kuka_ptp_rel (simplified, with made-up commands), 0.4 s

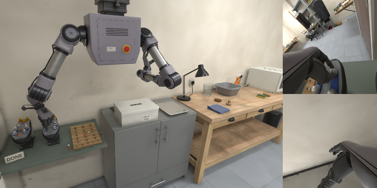R joints -46 18 140 42 64 -152, 237 -423 664, 2 -73 68, 82 40 41, 96, tips 15 -12 123, 26 105 124, 5 106 125, -16 106 122, -40 102 103. L joints -15 32 90 53 -106 -147, 189 435 189, 2 -1 -100, 84 54 1, 3, tips 15 -33 124, 21 -58 126, 5 -45 63, -12 -43 56, -28 -40 51. Torso joints 755. Base. Camera -971 302 813, 83 -43 -34, -45 -89 3

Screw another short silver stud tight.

L: PTP_REL {A1 1.04, A2 -2.92, A3 -0.09, A4 -7.54, A5 -3.40, A6 -8.05}
L: GRIP(0.0)
L: SET_thumb({thumb_x -1.7, thumb_y 0.7, thumb_z 0.2})
